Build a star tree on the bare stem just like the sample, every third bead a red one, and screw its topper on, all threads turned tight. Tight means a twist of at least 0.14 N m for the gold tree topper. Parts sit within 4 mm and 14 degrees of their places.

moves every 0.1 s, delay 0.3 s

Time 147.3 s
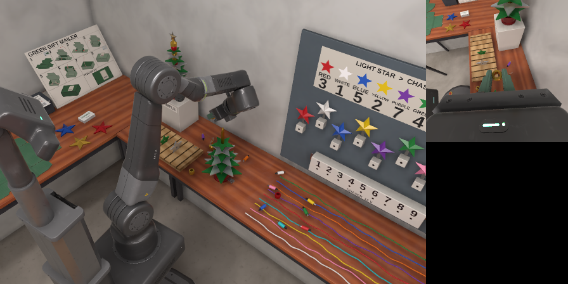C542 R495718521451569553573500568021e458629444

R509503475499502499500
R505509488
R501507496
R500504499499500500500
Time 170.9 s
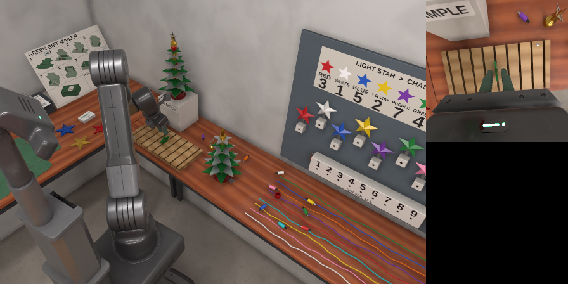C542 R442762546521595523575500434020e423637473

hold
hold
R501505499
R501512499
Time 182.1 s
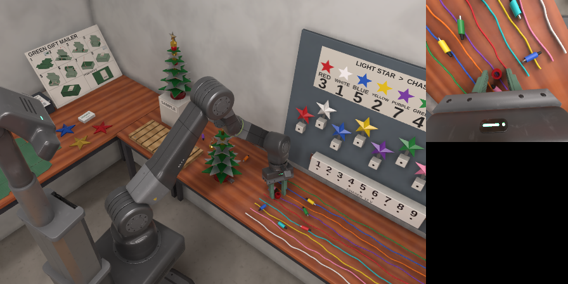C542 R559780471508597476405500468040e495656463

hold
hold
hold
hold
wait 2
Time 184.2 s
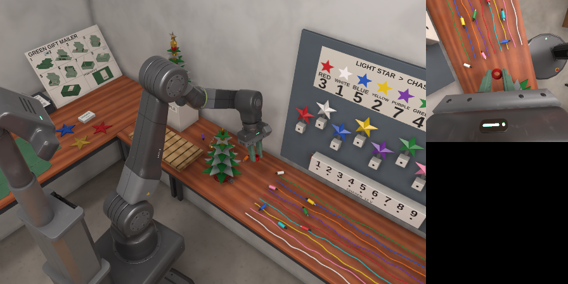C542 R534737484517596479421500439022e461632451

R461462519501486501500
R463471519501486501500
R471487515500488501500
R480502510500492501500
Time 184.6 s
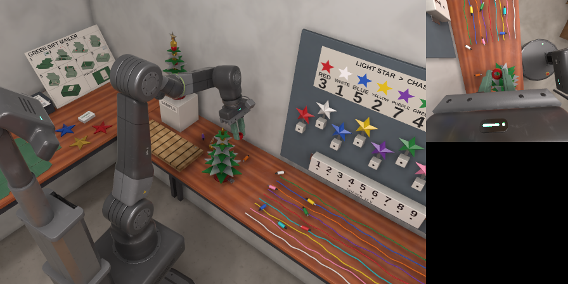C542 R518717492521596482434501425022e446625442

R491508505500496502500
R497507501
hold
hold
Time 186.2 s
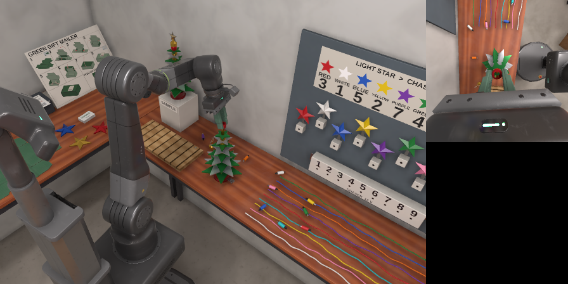C542 R505713499522597487449500414022e440624438

R499511499
R500510499
R500507499
hold
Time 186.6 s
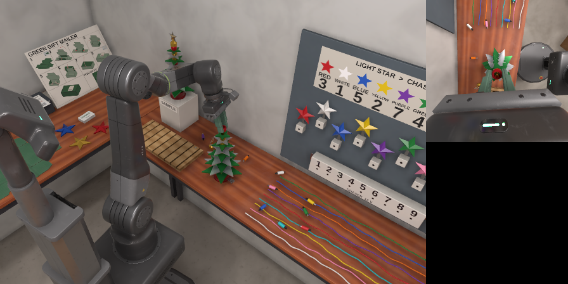C542 R505718499523596487449500414022e441624440

R499501500
hold
hold
R500499499500500500511
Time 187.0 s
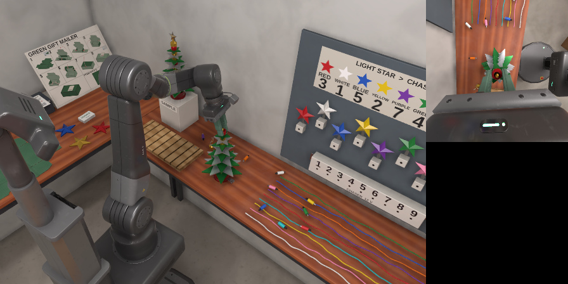C542 R505721499523596487449500414022e441625441

hold
hold
hold
hold
hold
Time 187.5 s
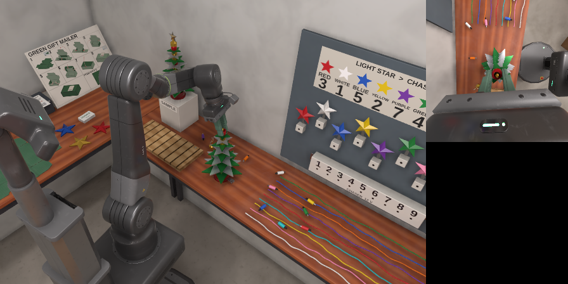C542 R505721499523596487449500414030e441625441

R497491500
R495481502500501500500
R492476506502506500500
R491480512503513501500
R490499520505524501500
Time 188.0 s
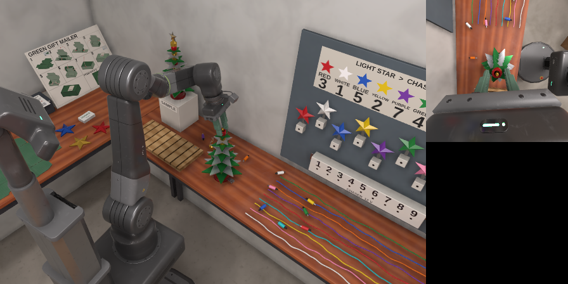C542 R505719499523596487449500414033e441625441

R490520527507533502508
R490536533508539502500
R491544537508542502515
R490549539508543502500
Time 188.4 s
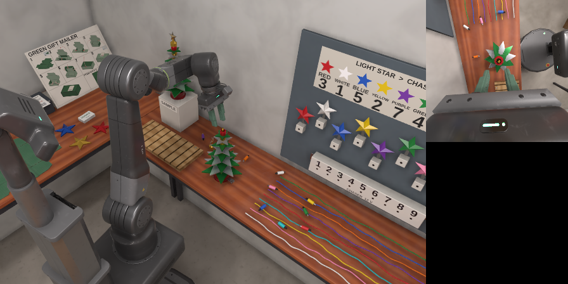C542 R501715506518597487428504430033e441625442

R490550539508543502500
R491550537508542502500
R492548535508540502500
R493542529507535502500
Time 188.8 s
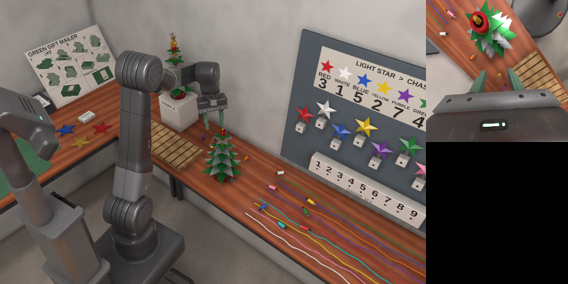C542 R497734522508599490401507486048e446631458

R494536522506530502500
R496529514504522501500
R498523508503513501500
R500515503502506500500
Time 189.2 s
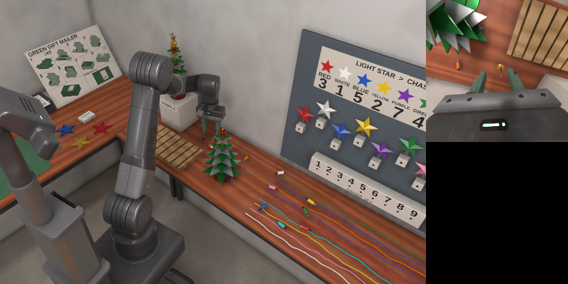C542 R494754536502600497409503541048e451640474

R500509500501502500500
hold
R500501499
hold
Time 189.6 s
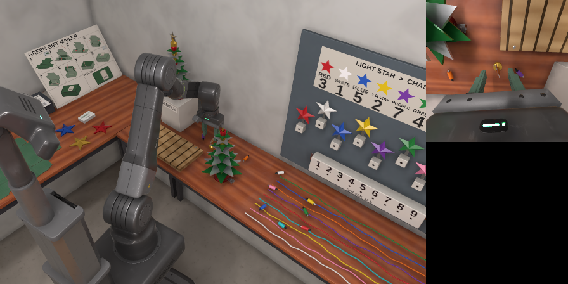C542 R493763540500600500417500556048e453645481

hold
R501499502500504500500
R502500504500509500500
R504504505500513500500
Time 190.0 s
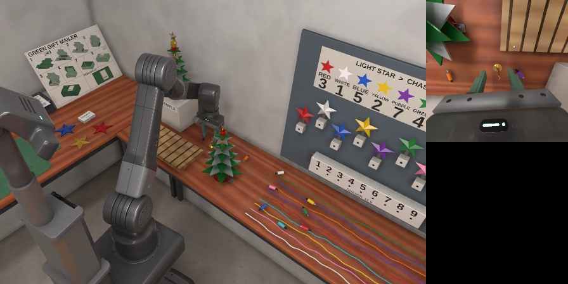C542 R493764539500600500417500556048e454645481

R504511506500514500500
R503523504501510500500
R501531501
R500529499
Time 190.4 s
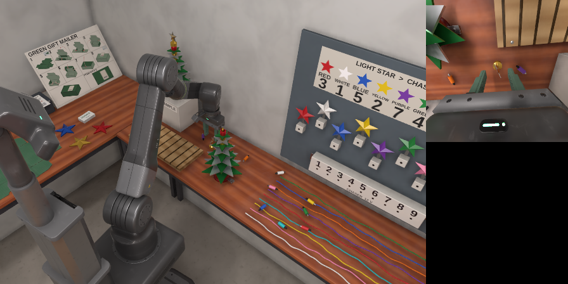C542 R494765541500600500426500567048e454646483

R499522499
R499514499
R500508499
hold
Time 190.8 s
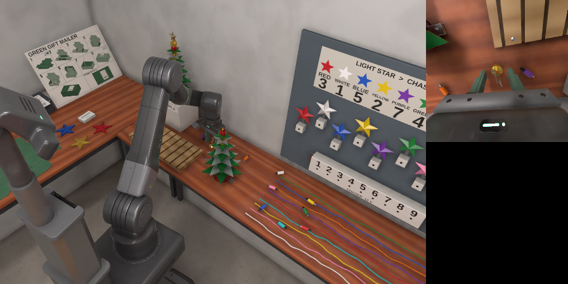C542 R495777543500600500430500572048e457652488

R500500499
R499499499500500500460
R499499499500500500460
R500499499500500500460
hold
R500499499500500500473
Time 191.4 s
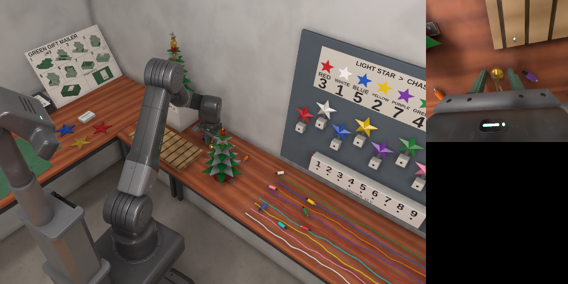C542 R495781542500600501430500572048e458654491

hold
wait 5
R500491499
R500482498500499500500
R501472494500494500500
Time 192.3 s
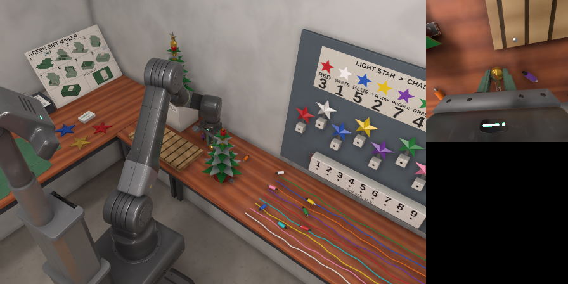C542 R495780542500600500430500572026e458654490

R502465489500488500500
R504456483500482500500
R505450477500478500500
R506447474500477500500
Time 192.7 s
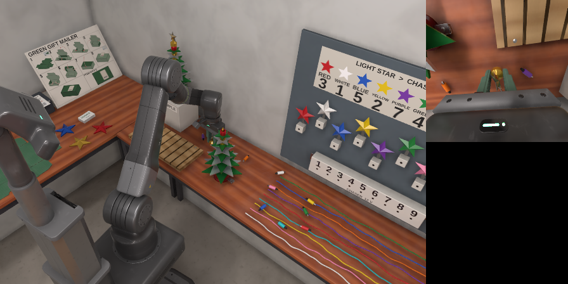C542 R495772541500600500426500567026e456651487

R507446471500477500500
R507446470500476500500
R507446470500476500500
R507447469500476499500
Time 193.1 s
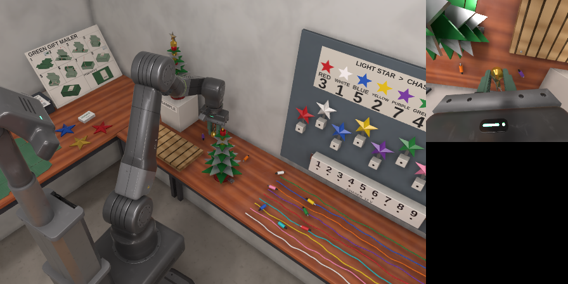C542 R498751531500600501409499541026e453639472

R508448468500476499500
R508450466500475499500
R508454466500474499500
R507465467499475500500
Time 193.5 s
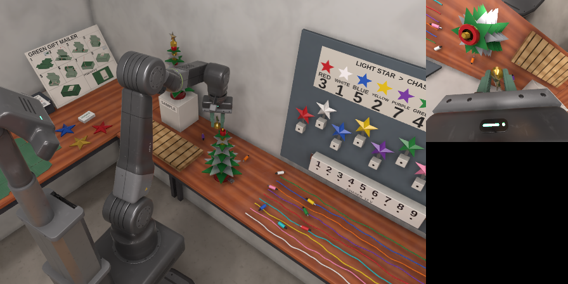C542 R501728518500600502400500506026e449630455

R507479470498477500500
R505494478498482500500
R503505486498488500500
R501508493499494500500
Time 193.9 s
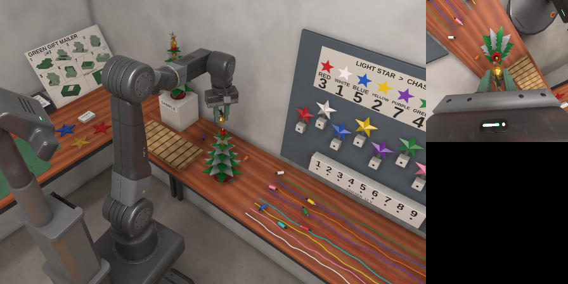C542 R504711504500600502405501469026e444625440

R500507497
hold
R500501500
hold
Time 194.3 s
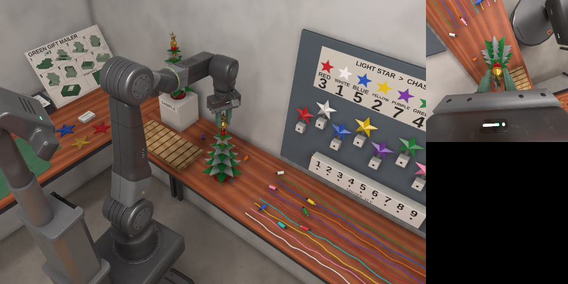C542 R505712499500600500411500455026e443624437

hold
R499500499
R498501499
R498503500
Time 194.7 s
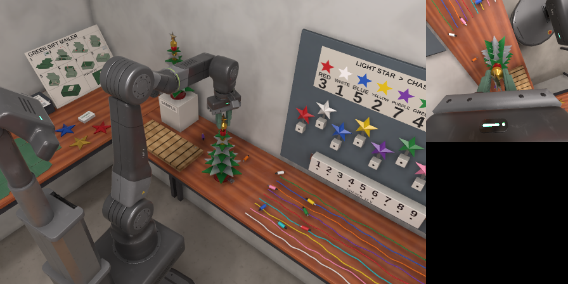C542 R505713499500600500411500455026e443624438

R499505500
R499505500
R499505499
R499505499
R500506499
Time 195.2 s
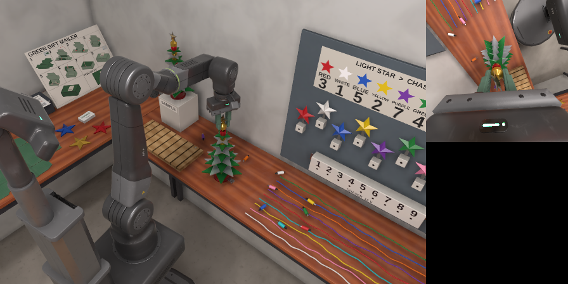C542 R505714499500600500411500455026e443624438

R499499499
hold
hold
hold
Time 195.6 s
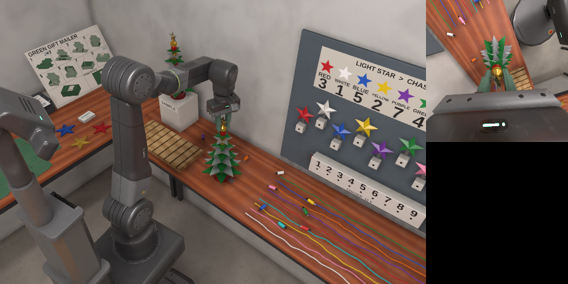C542 R505716499500600500411500455026e444624438

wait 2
R499499499500504500500
R499499499500524500500
R499499499500545500500
R499499499500555500500
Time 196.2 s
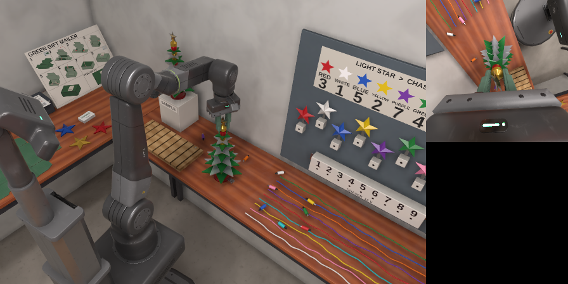C542 R505716499500600500410500455026e444624438

R499499499500558500500
R499499498500558500500
R499499498500558500500
R499499498500558500500
